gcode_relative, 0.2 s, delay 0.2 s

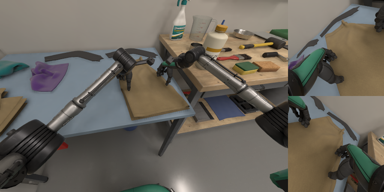R 637 -241 830, 1 12 -99, 97 25 4, 68, tips 15 5 124, 21 88 126, 4 89 125, -13 89 122, -27 90 109. L 631 -39 829, 2 0 -100, -100 -9 -2, 68, tips 15 -5 124, 21 -88 125, 4 -88 126, -12 -89 121, -27 -90 109. Base. Head -12 35. Camera 179 -18 1214, 66 -17 -73, -20 -98 5

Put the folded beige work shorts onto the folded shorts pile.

T1 G91 G1 X0.0 Y0.6 Z-3.0
T2 G91 G1 X0.0 Y-0.4 Z-3.2
